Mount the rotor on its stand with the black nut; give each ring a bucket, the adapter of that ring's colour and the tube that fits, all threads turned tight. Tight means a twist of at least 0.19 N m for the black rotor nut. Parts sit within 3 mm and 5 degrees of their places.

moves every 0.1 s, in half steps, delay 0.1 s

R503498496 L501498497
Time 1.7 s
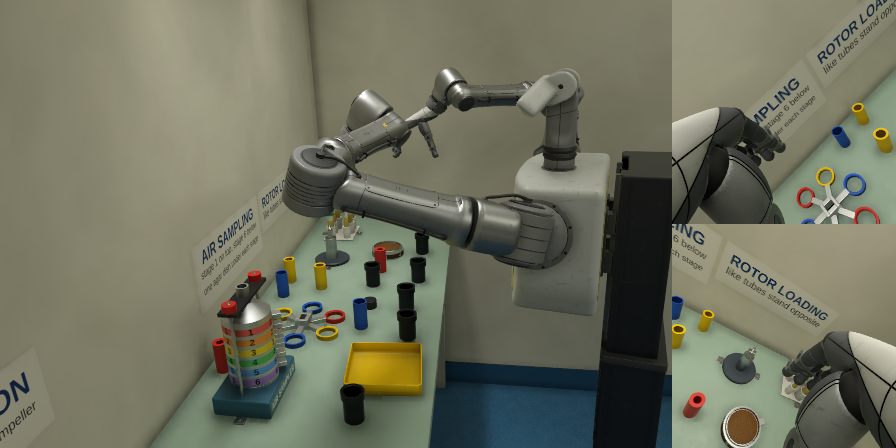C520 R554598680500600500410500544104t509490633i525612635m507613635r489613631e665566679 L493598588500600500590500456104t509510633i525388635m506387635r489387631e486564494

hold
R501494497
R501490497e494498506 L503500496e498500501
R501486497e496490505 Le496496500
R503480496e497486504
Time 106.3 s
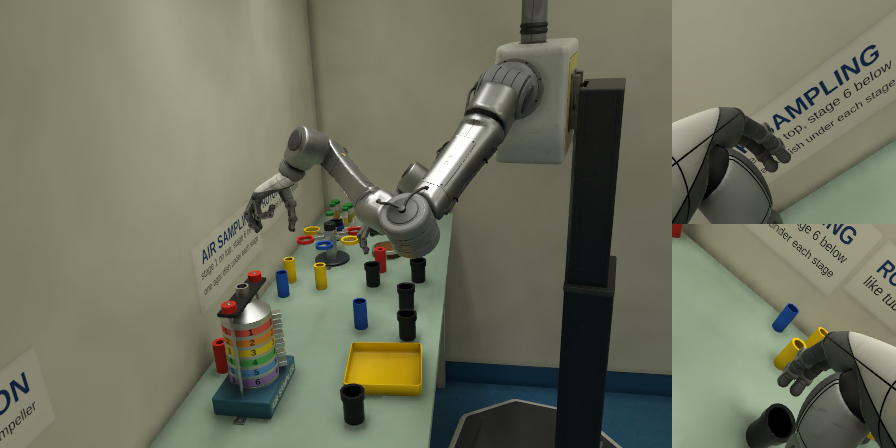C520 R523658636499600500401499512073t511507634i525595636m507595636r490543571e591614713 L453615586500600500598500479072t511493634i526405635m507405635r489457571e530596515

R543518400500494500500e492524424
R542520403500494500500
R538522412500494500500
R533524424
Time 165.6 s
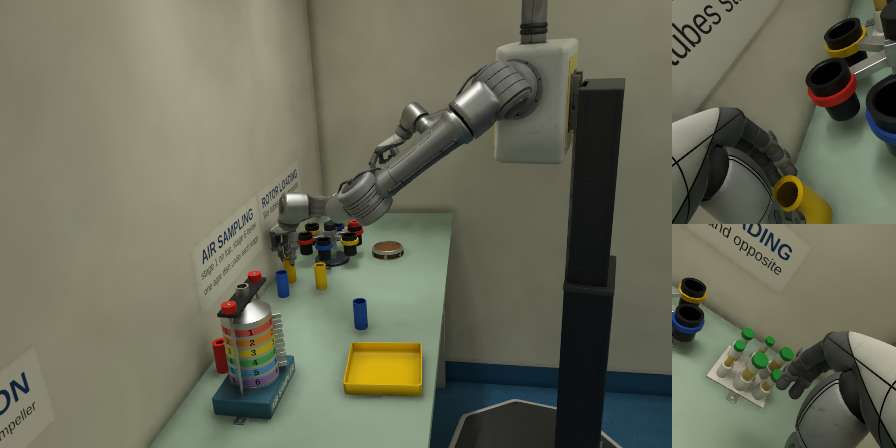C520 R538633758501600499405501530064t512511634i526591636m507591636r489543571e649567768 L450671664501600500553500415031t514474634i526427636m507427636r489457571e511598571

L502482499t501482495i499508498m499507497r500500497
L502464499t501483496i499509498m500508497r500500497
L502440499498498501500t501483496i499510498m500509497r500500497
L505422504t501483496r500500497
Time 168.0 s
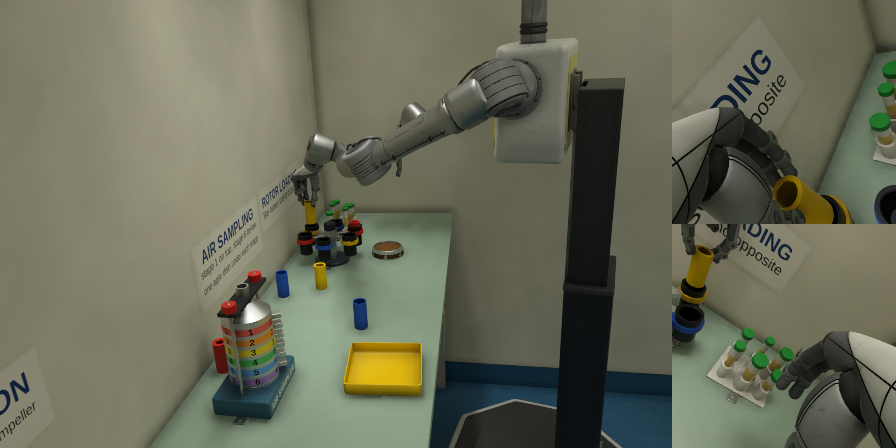C520 R538633757501600499405501530064t512511634i526591636m507591636r489543571e649567768 L467641716500600500565500424028t515472634i526428635m507428635r489453560e515585613

L501506497t501482495
L501510497t501483496
L501512497t500483496
L503520496t500483496m500508497
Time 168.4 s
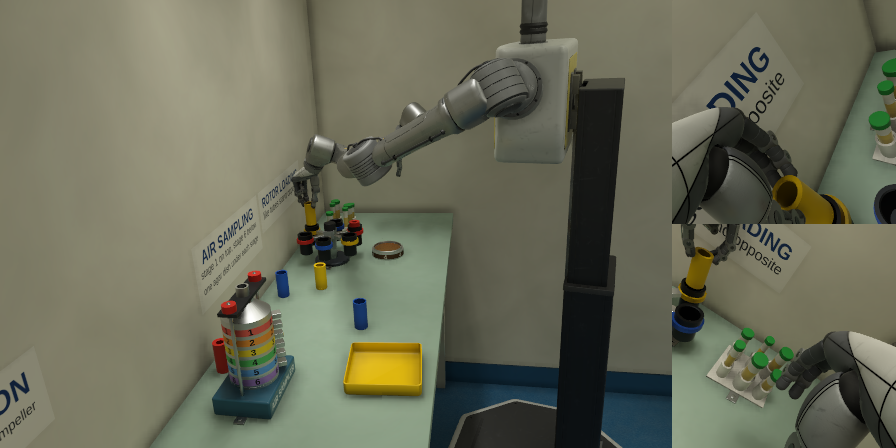C520 R538633758501600499405501530064t512511634i526591636m507591636r489543571e649567768 L467643716500600500565500424028t515472634i526428635m507428635r489453560e516586614

L503526496t500482495
L504534495t500482495
L504538495t500482495
L504540495503500501500t500482495
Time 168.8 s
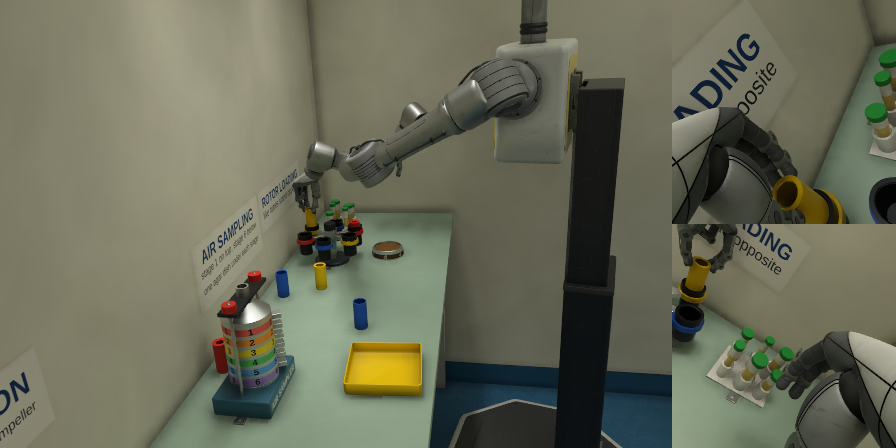C520 R538633758501600499405501530064t512511634i526591636m507591636r489543571e649567768 L467649716500600500565500424028t515472634i526428635m507428635r489453560e518588615

L503540494504500503500t500482495
L503534494t500482495
L504524495t500482495
L503512496t500482495
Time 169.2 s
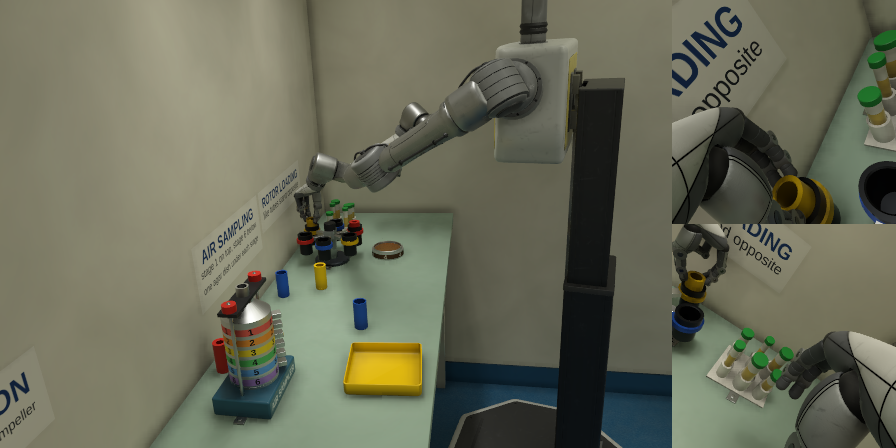C520 R538633758501600499405501530064t512511634i526591636m507591636r489543571e649567768 L467657716499600501565501424028t515472634i526428635m507428635r489453560e521591616

Lt500482495
Lt500482495
Lt500482495
Lt500482495
Lt500482495
L503498496t500491498i499504499m500504499
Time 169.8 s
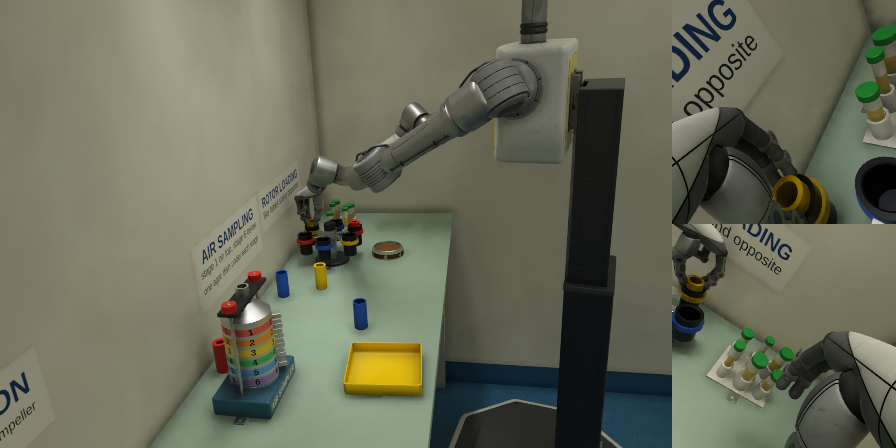C520 R538633758501600499405501530064t512511634i526591636m507591636r489543571e648567768 L468659716499600501565502424028t515472634i526428635m507428635r489453560e522592617

Lt500499500i500501500m500501500
L503496496t500501500i500499500m500499500
L503492496
L503484496t500500499i500499500m500499500
